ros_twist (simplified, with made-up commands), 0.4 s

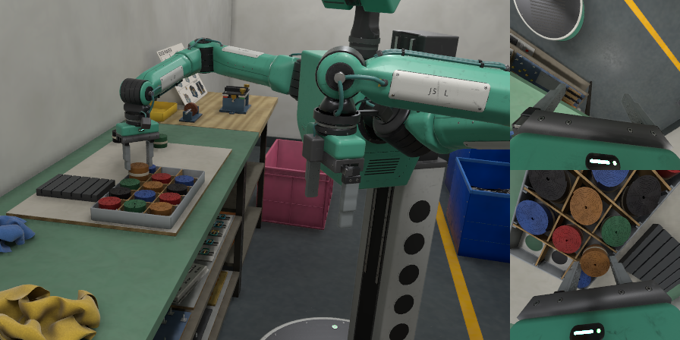R 565 -300 86, 0 0 -100, 95 31 0, 56. L 356 466 268, 0 0 -100, 0 100 0, 110. Base. Camera 726 1153 594, -32 -89 -34, -95 32 5

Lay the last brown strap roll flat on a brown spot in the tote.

right_twist: {linear: {x: 0.001, y: -0.001, z: -0.052}, angular: {x: -0.01, y: -0.01, z: 0.00}}
right_gripper: {position: 0.046}
left_twist: {linear: {x: 0.000, y: 0.000, z: 0.000}, angular: {x: 0.00, y: 0.00, z: 0.00}}
left_gripper: {position: 0.110}
cmd_vel: {linear: {x: 0.000, y: 0.000}, angular: {z: 0.000}}
